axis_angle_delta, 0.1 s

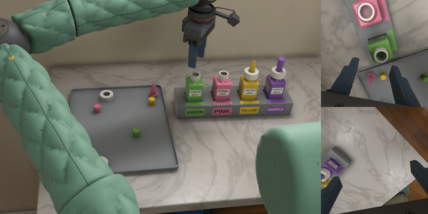R 760 -237 281, 0 0 -100, -34 -94 0, 110. L 749 187 173, 0 0 -100, -94 35 0, 50. Camera -261 214 829, 77 5 -64, 10 -99 4

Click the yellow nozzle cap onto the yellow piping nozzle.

right position: 0.0 0.1 0.0; rotation: -1.00 0.02 -0.05 0.1
left position: -0.5 5.0 -2.1; rotation: 0.00 0.00 1.00 25.6
